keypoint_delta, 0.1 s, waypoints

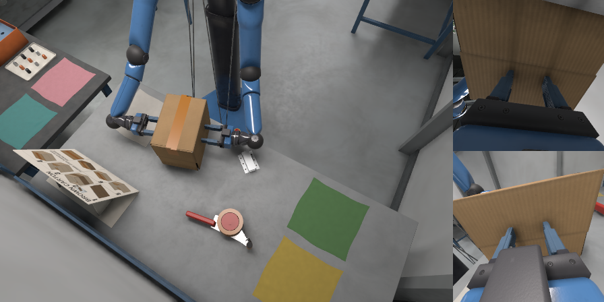R -360 1117 660, 98 0 -18, -18 0 -98, 59. L -148 1117 620, -98 0 19, -19 0 -98, 60. Base. Camera 1239, -4 90 43, 100 5 0

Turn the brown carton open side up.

R504500500499500499499500499 L496500501 B500500500
